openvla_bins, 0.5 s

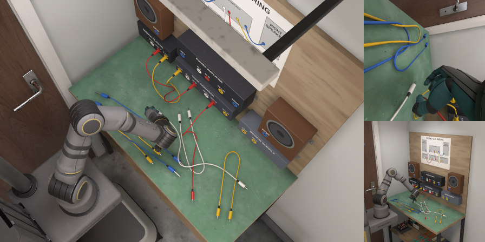R -89 -28 1694, 30 -15 94, -78 -61 15, 17, tips 14 17 91, 14 56 91, 5 37 62. Base. Camera 1593, 0 -39 -92

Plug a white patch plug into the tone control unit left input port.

129 128 129 113 107 194 7 129 136 126 130 121 125 128 127 126 128 128 128
